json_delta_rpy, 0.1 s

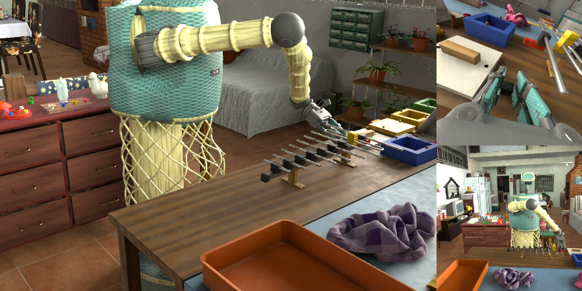R 682 169 36, 86 -20 -47, -23 -97 0, 23. Base. Camera 1285 -1587 706, -52 77 -37, 83 56 0

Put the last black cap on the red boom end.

{"arm": {"position": {"x": 1.8, "y": -0.4, "z": 0.8}, "rotation": {"roll": 0.7, "pitch": 3.1, "yaw": 0.0}, "grip": 0.09}}
